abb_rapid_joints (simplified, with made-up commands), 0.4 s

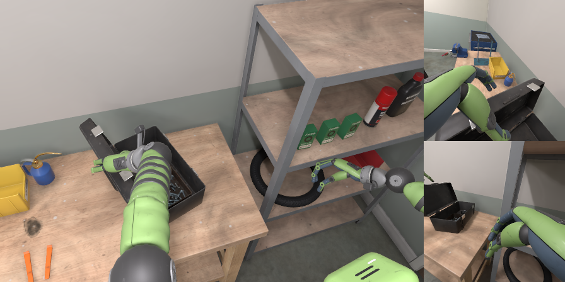R joints 126 48 116 131 -31 30 -6, 432 -383 1161, 17 49 -86, 97 9 25, 21, tips 15 23 147, 23 59 143, 6 59 143. L joints -46 23 -33 103 114 -54 -26, 694 238 1239, 63 -6 -77, -2 -100 6, 96, tips 15 15 143, 23 -96 144, 6 -96 144. Torso joints 540. Camera 21 234 2094, 58 -28 -76, -36 -93 6
T_ROB_R: MoveAbsJ [126.1,47.6,116.0,130.9,-30.8,30.5,-5.7], v10, fine, tool0;
T_ROB_R: g_MoveTo 21.0;
T_ROB_R: Set_thumb [15.1,23.0,146.6];
T_ROB_R: Set_index [23.0,58.7,143.3];
T_ROB_R: Set_middle [5.8,59.2,143.4];
T_ROB_L: MoveAbsJ [-45.8,22.6,-33.3,103.1,114.2,-54.4,-26.4], v10, fine, tool0;
T_ROB_L: g_MoveTo 95.9;
T_ROB_L: Set_thumb [15.3,14.7,142.7];
T_ROB_L: Set_index [23.3,-96.3,143.9];
T_ROB_L: Set_middle [6.4,-95.9,143.9];
Set_torso [540.5];

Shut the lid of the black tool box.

T_ROB_R: MoveAbsJ [126.1,47.6,115.9,131.0,-30.9,30.4,-5.7], v10, fine, tool0;
T_ROB_R: g_MoveTo 21.1;
T_ROB_R: Set_thumb [15.0,23.2,146.6];
T_ROB_R: Set_index [23.0,58.9,143.4];
T_ROB_R: Set_middle [5.8,59.3,143.4];
T_ROB_L: MoveAbsJ [-45.1,23.8,-35.3,101.2,122.4,-55.9,-16.2], v60, fine, tool0;
T_ROB_L: g_MoveTo 96.1;
T_ROB_L: Set_thumb [15.5,14.7,143.1];
T_ROB_L: Set_index [23.3,-96.1,143.8];
T_ROB_L: Set_middle [6.4,-95.8,143.9];
